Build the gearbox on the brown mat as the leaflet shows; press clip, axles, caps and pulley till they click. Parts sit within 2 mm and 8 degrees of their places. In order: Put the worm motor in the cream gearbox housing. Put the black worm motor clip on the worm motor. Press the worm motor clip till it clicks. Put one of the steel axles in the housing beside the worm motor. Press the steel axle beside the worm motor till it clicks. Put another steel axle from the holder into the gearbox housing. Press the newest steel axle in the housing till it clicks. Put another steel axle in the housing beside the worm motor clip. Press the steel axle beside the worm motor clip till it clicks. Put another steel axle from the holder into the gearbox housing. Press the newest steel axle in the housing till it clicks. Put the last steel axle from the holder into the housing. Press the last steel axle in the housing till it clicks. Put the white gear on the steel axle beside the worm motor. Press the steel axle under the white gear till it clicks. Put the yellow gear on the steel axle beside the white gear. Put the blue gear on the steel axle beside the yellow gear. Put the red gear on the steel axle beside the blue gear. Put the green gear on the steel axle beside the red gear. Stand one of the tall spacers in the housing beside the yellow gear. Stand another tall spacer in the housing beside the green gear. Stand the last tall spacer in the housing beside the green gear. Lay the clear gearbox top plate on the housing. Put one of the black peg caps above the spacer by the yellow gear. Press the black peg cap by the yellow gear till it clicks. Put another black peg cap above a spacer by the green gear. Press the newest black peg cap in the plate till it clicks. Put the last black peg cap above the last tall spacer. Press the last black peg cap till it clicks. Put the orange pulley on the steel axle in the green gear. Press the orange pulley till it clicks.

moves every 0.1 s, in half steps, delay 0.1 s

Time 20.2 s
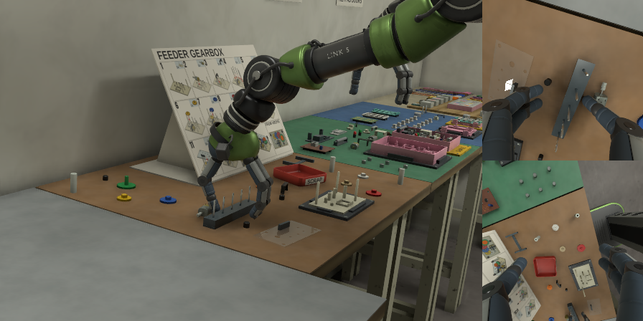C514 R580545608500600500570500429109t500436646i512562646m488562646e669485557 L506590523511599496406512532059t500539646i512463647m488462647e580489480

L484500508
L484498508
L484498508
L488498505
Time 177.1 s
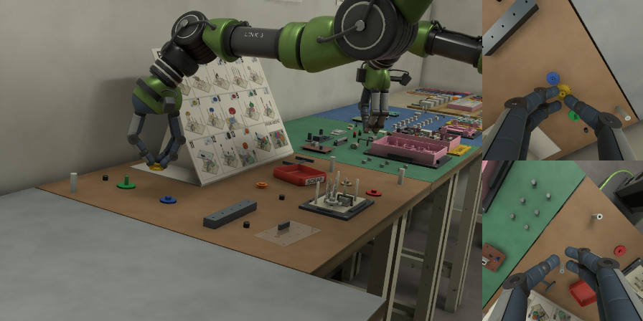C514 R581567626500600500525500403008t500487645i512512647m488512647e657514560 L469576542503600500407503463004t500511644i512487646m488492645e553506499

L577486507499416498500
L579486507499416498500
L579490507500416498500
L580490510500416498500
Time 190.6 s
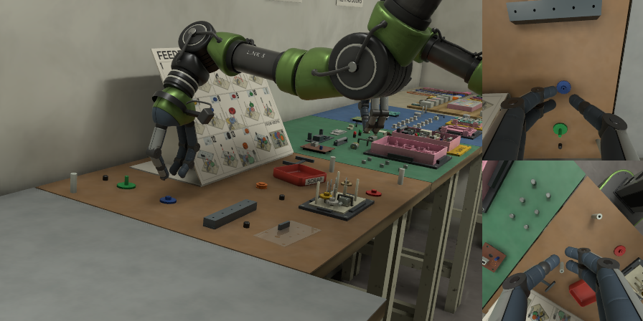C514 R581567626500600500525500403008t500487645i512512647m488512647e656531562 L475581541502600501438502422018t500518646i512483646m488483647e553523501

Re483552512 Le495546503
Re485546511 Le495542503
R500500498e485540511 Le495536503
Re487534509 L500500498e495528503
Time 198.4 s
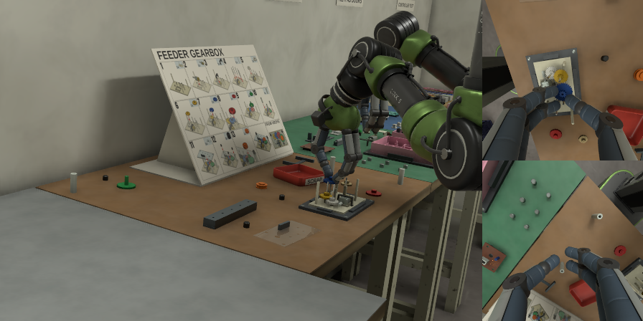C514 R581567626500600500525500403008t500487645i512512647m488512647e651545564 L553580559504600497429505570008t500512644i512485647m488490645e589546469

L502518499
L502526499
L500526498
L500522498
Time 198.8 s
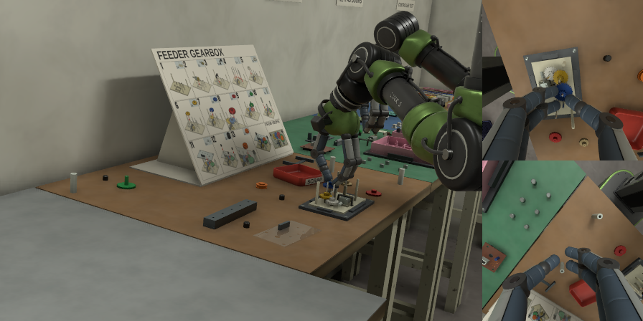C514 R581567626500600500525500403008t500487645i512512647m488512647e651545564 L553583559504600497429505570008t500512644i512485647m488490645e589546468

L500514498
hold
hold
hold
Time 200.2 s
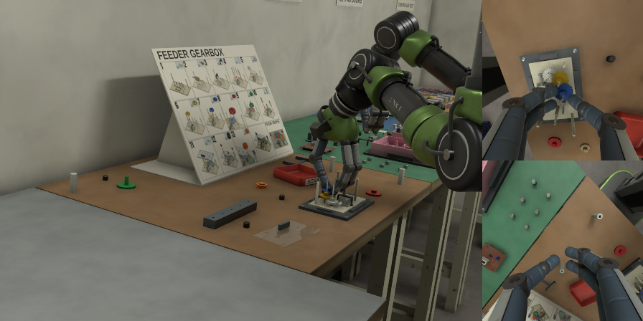C514 R581567626500600500525500403008t500487645i512512647m488512647e651545564 L553585559504600497429505570016t500517645i512484647m488484647e589546468

L500462498
L500456498
L500456498
L502468499
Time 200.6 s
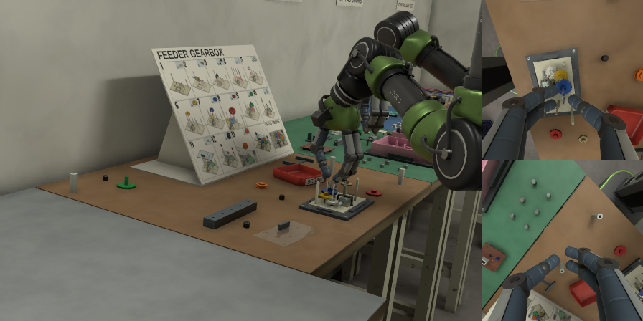C514 R581567626500600500525500403008t500487645i512512647m488512647e651545564 L553579559504600497429505570016t500517645i512484647m488484647e589546469

L502482499
hold
hold
hold
R500502482500494500500t500496500i500504500m500505500 L493486488500496500500
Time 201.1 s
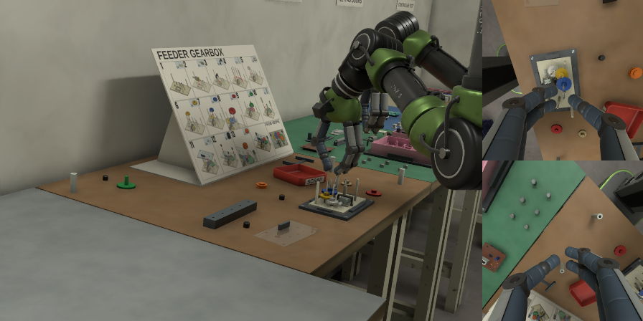C514 R581567626500600500525500403008t500487645i512512647m488512647e651545564 L554576559504600497429505570016t500517645i512484647m488484647e588546470

R501506461500486500500t500494500i500506500m500506500 L483472477500492500500
R500512432498474500500 L466462454500480502500
R500518409498464500500 L450464434501468502500
R500524393498456500500 L438470419501458502500
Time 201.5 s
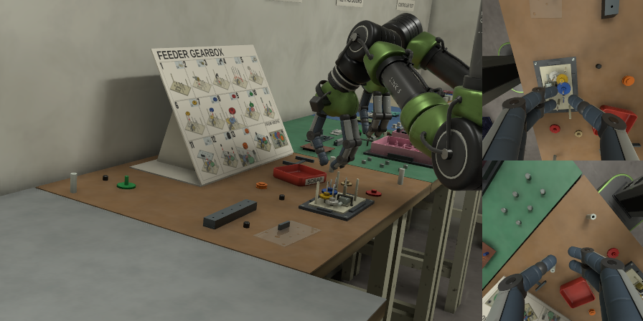C514 R581569619501600500534500406018t500482645i512517646m488517647e655545563 L550572555504600497424505565016t500517645i512484647m488484647e589546469

R499528386498452500500m500501500 L432474411501454502500
R500532385498450500500 L430478408500452502500
R499536386498452500500 L428482408499450504500
R499538397498456500500 L428486408499450504500
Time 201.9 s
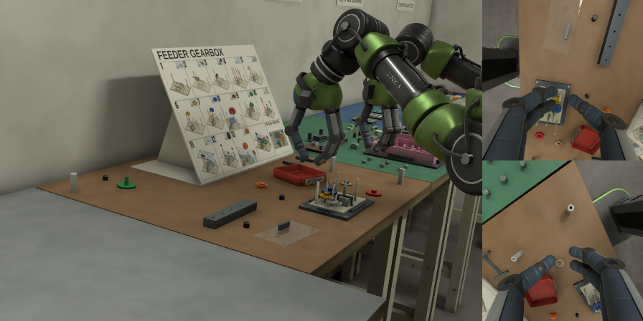C514 R581573600502600500559499419020t500481645i512518647m488518647e668542562 L538568540504600499410504543016t500517645i512484647m488484647e592545465

R499538411498462500500 L426488407499450504500
R500532434498470500500 L426490407499450504500
R499524454498478500500 L427494405499450504500
R500516473 L427496405499450504500
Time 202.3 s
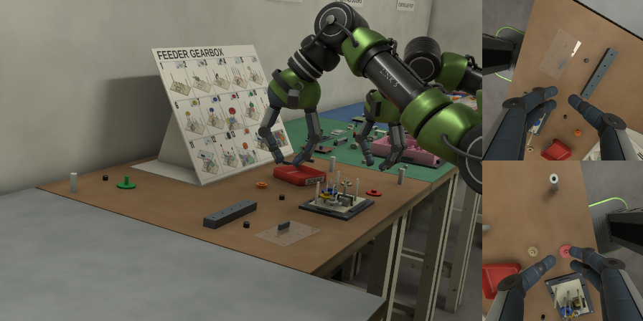C514 R581579586502600500575498433020t500481645i512518647m488518647e677539567 L526566525502600500401502515016t500517645i512484647m488484647e596545465

R501508488498494500500 L426498407499452504500
L433502415499456504500
L442506426499462504500
L456508444500470502500
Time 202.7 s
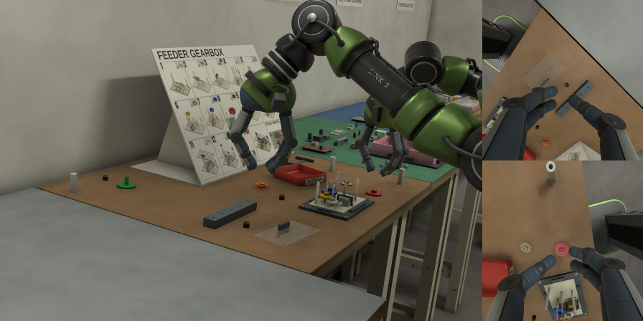C514 R581581584503600499577497436020t500481645i512518647m488518647e678539569 L514566510501600501401501488016t500517645i512484647m488484647e597545468

L468508461498478501500
L483506477
hold
hold
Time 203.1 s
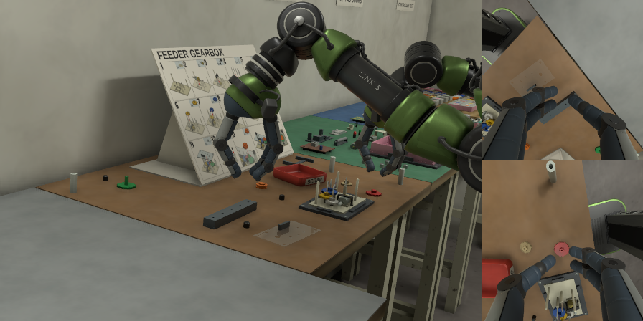C514 R581581584503600499577497436020t500481645i512518647m488518647e678539568 L509567503500600500403500476016t500517645i512484647m488484647e596545470

hold
hold
R497510495
R494522490
R493534488
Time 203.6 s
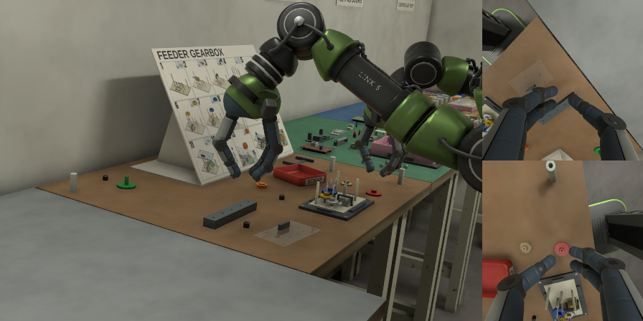C514 R580582584503600499577497436020t500481645i512518647m488518647e678539568 L509567503500600500403500476016t500517645i512484647m488484647e596545470

R493538488
R496538491
R499536496
R500532498
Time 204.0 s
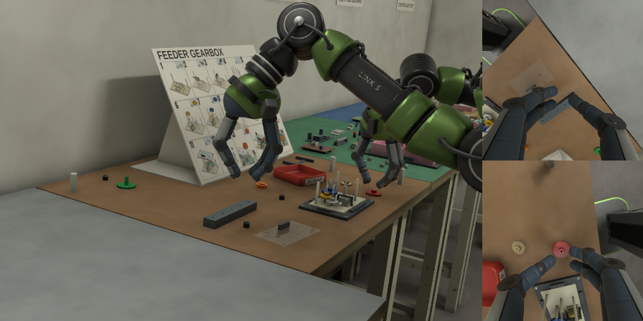C514 R579588582503600499577497436020t500481645i512518647m488518647e677539570 L509567503500600500403500476016t500517645i512484647m488484647e596545470

R502526499
hold
hold
R500502500
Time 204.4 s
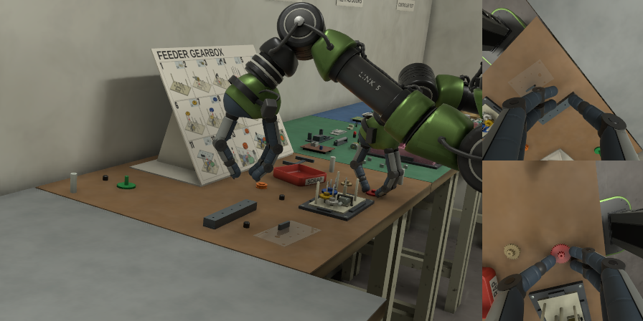C514 R579592582503600499577497436020t500481645i512518647m488518647e677539570 L509567503500600500403500476016t500517645i512484647m488484647e596545470

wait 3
Rt500504500i500495500m500495500
hold
Rt500499500i500499500m500499500
Rt500504499i500496499m500497499
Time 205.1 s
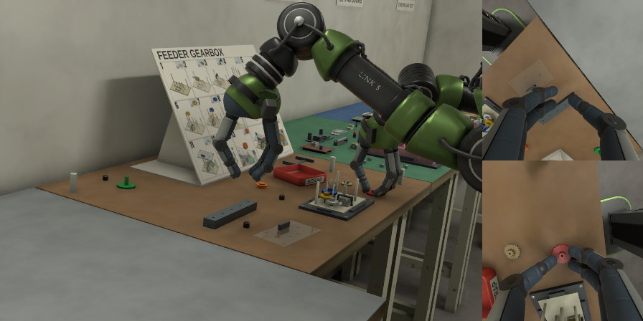C514 R579592582503600499577498436015t500483645i512517647m488514647e677539570 L509567503500600500403500476016t500517645i512484647m488484647e596545470

Rt500506498i500494498m500496499
hold
R502498499
R502494499
R502486499
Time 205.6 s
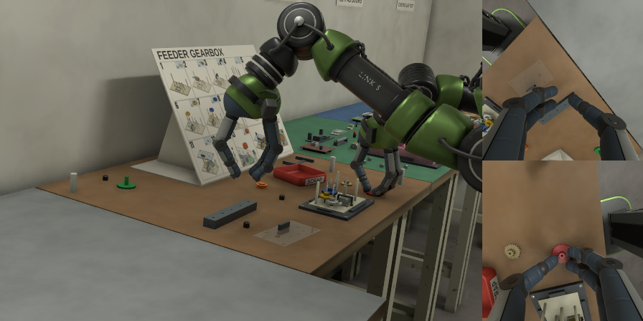C514 R579592582503600499577497436011t500485645i512516647m488511646e677539570 L509567503500600500403500476016t500517645i512484647m488484647e596545470

R500474500i500496499m500501500
R500466500t500501500i500497499
R500466500
R502472500m500501500
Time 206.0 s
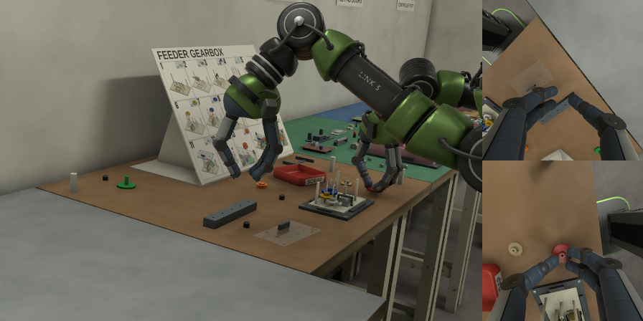C514 R579589582503600499577497436010t500486644i512515647m488511646e677539570 L509567503500600500403500476016t500517645i512484647m488484647e596545470

hold
hold
hold
hold
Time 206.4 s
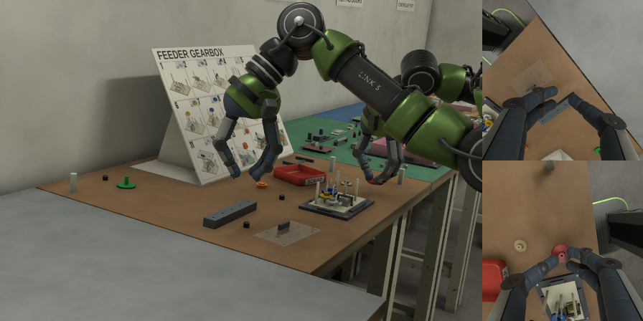C514 R579585582503600499577497436011t500486645i512515646m488512646e677539570 L509567503500600500403500476016t500517645i512484647m488484647e596545470

R499482498
R494464492
R480444481500498500500
R465436468500496498500
R444442451502494499500
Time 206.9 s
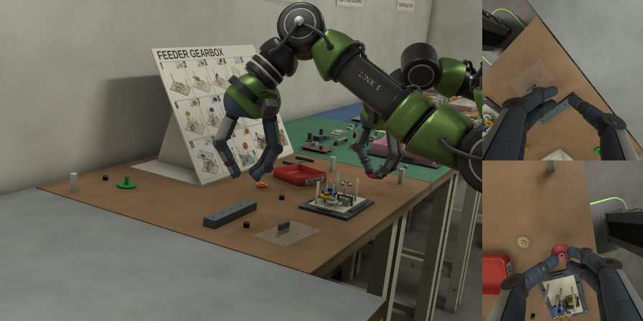C514 R578581581503600499577497436011t500486645i512515646m488512646e675540571 L509567503500600500403500476016t500517645i512484647m488484647e596545470

R429454439502494499500
R421472429500494498500
R417488428500494498500
R426506434
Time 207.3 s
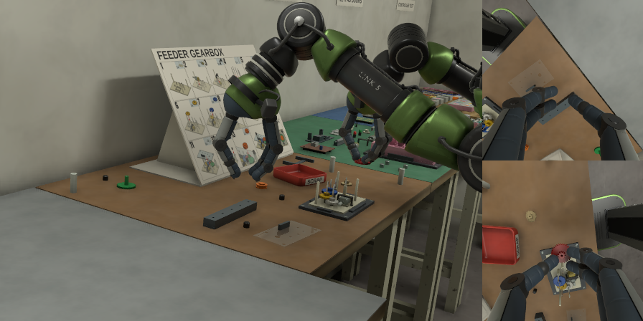C514 R567573572503600500579498439011t500486645i512515646m488512646e660544573 L509567503500600500403500476016t500517645i512484647m488484647e596545470

R437520445500496500500
R458526461500496500500
R475526475
R490520489
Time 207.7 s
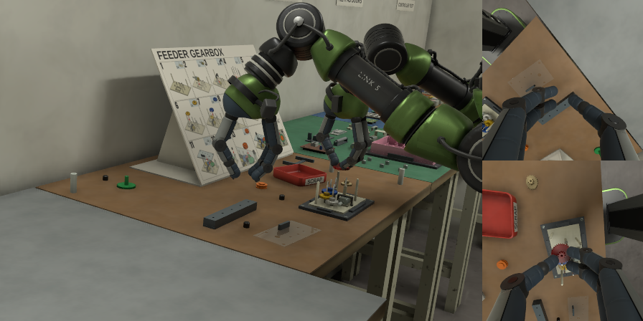C514 R556575562504600501581497441011t500486645i512515646m488512646e647546572 L509567503500600500403500476016t500517645i512484647m488484647e596545470

hold
L502498500
hold
R502498499
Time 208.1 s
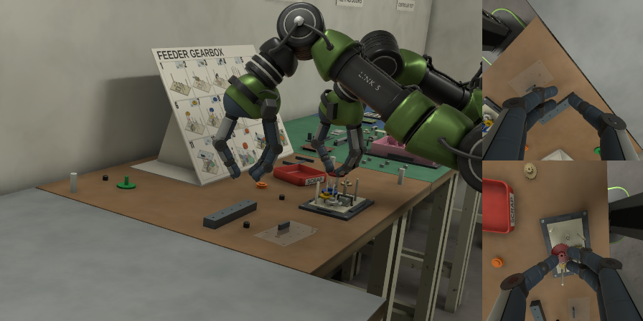C514 R554577561504600501581497442011t500486645i512515646m488512646e646546571 L509567503500600500403500476016t500517645i512484647m488484647e596545470

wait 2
R504500501
R503502503501500502500
R504504501
R502506499
R501506496
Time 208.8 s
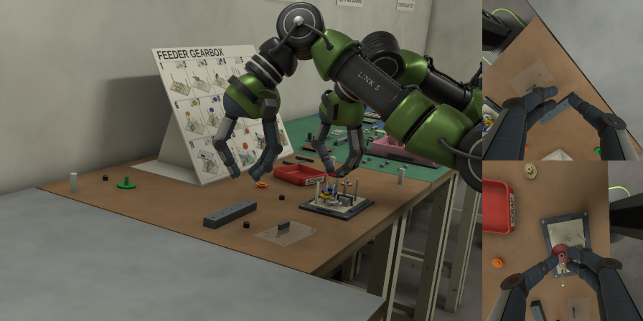C514 R555578561504600501581498442011t500486645i512515646m488512646e647546572 L509567503500600500403500476016t500517645i512484647m488484647e596545470

R500508498
R500510500
R502510500
hold
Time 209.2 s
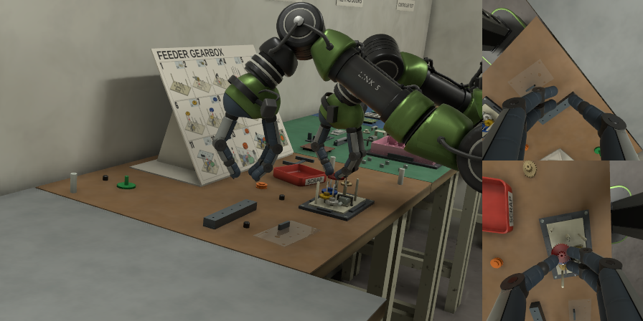C514 R554579561503600502581498442011t500486645i512515646m488512646e647546572 L509567503500600500403500476016t500517645i512484647m488484647e596545470

hold
hold
hold
R502506499
R502512499
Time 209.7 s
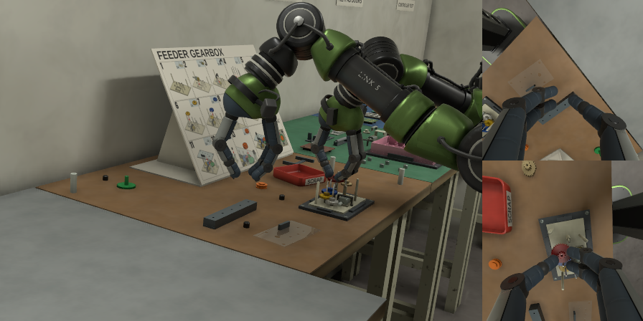C514 R555580561503600501581498442011t500486645i512515646m488512646e647546572 L509567503500600500403500476016t500517645i512484647m488484647e596545470

R502518500
R502518500
R502516500
R502512499
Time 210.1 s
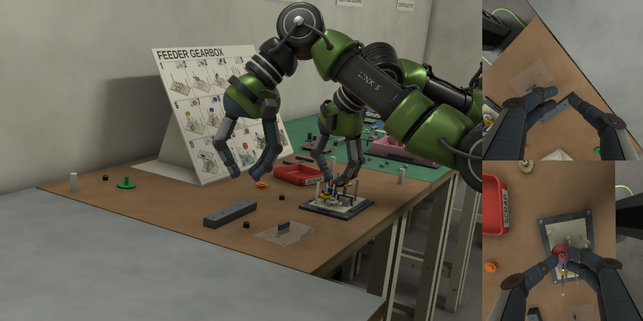C514 R555583561503600501581498442011t500486645i512515646m488512646e648546572 L509567503500600500403500476016t500517645i512484647m488484647e596545470

hold
hold
R502500500
hold
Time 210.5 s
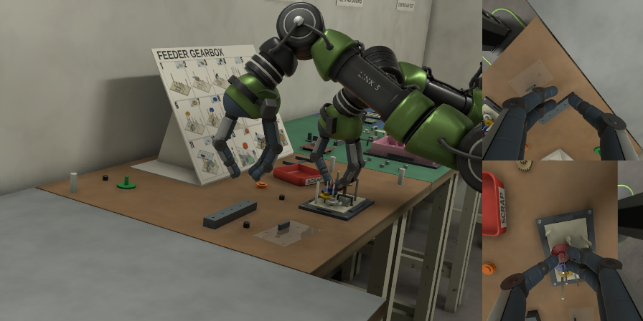C514 R555584561503600501581498442011t500486645i512515646m488512646e648546572 L509567503500600500403500476016t500517645i512484647m488484647e596545470

hold
Ri500498499m500501500
Rt500499500i500500499m500502501
Rt500497501i500502500m500504501
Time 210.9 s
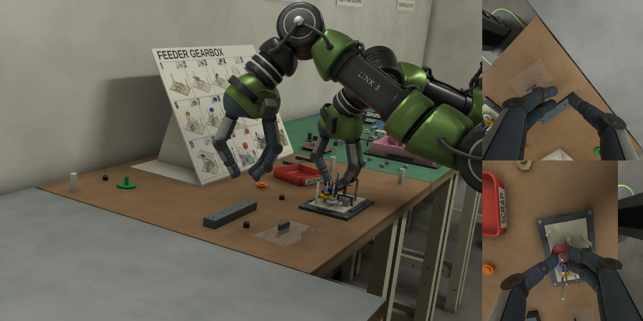C514 R555584561503600501581498442011t500486645i512515646m488512646e648546572 L509567503500600500403500476016t500517645i512484647m488484647e596545470

Rt500496501m500504501
R502496499
R502490499m500502500
R502480499
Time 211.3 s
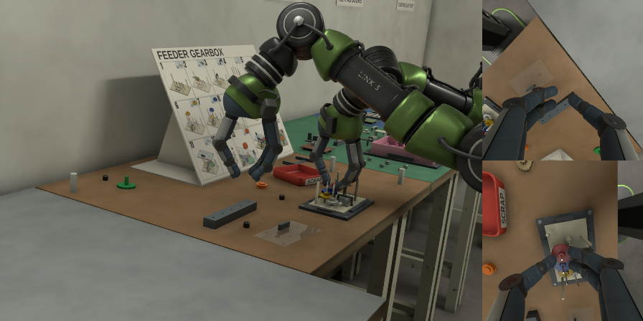C514 R555584561503600501581498442017t500482646i512516646m488516647e648546572 L509567503500600500403500476016t500517645i512484647m488484647e596545470

R502470500
R502464500
R500460500
R502466499
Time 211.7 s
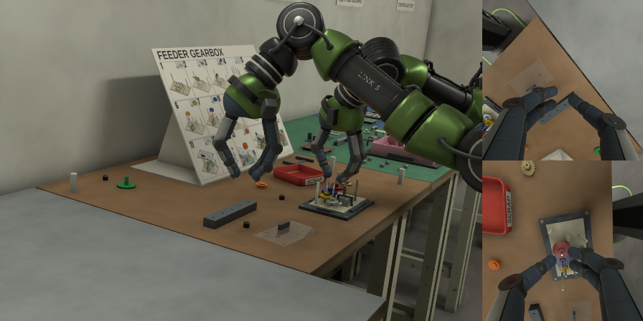C514 R555579561503600501581498442018t500482646i512516646m488517647e648546572 L509567503500600500403500476016t500517645i512484647m488484647e596545470

R500478498
R502490499
hold
hold
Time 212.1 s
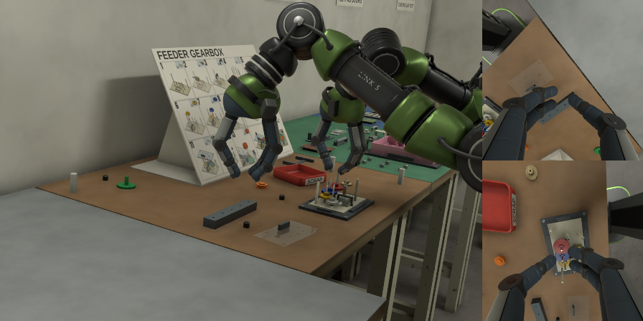C514 R555576561503600501581498442018t500482646i512516646m488517647e646546571 L509567503500600500403500476016t500517645i512484647m488484647e596545470

R507486512500502500500 L488500514502502500500t500499500i500501500m500501500
R514472528500506500500 L472502528502506499500t500496499i500503499m500504499
R525462558500516500500 L448504551504512499500t500499500i500501500m500501500
R537462583500526502500 L432508567505516497500m500501500
R546468606500534502500 L418510581507518498500
